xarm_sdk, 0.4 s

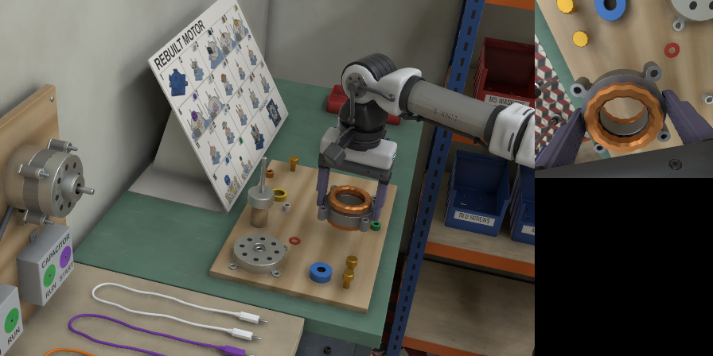R 630 188 87, 0 0 -100, 98 -17 0, 82. Camera 635 1193 737, 11 -84 -53, -98 -18 8
arm.set_servo_cartesian([629.7, 188.5, 86.9, -179.9, 0.3, 80.0])
arm.set_gripper_position(631)

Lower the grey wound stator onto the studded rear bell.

arm.set_servo_cartesian([632.5, 91.5, 137.0, -179.9, 0.3, 81.6])
arm.set_gripper_position(560)
